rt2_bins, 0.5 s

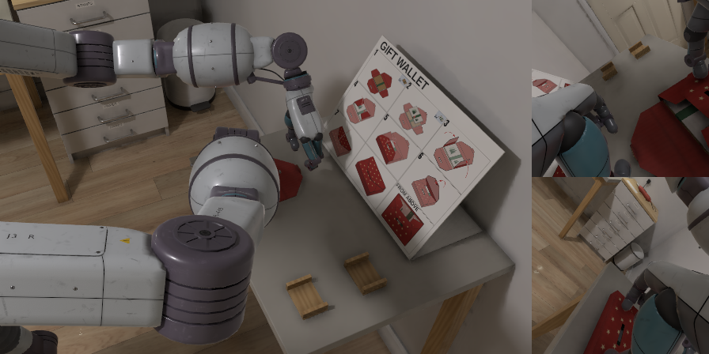R 583 253 862, 25 7 -97, -25 97 0, 43, tips 23 14 149, 21 102 152, 9 54 93. L 755 298 862, 2 -4 -100, -25 97 -4, 27, tips 24 -25 133, 25 -91 135, 9 -54 93. Camera 491 -621 1820, 13 67 -73, 98 -18 0

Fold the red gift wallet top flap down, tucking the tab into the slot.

0 128 128 128 128 128 128 165 126 129 128 129 129 128 128 128 128 128 128 98 131 119 127 197 128 128 128 128 128 128 128 128 128
